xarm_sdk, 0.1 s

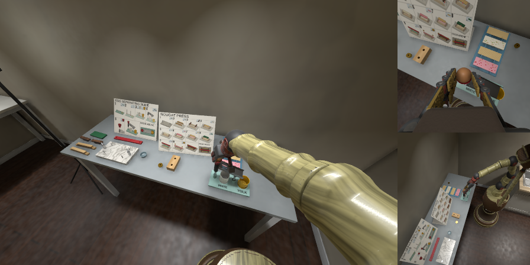R 505 191 239, 43 17 -89, 37 -93 0, 40. Camera 56 209 808, 73 15 -67, 20 -98 0
arm.set_servo_cartesian([504.5, 191.4, 238.8, 179.9, -27.2, 21.6])
arm.set_gripper_position(257)

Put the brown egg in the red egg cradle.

arm.set_servo_cartesian([503.8, 191.2, 235.3, 179.9, -27.2, 21.6])
arm.set_gripper_position(240)
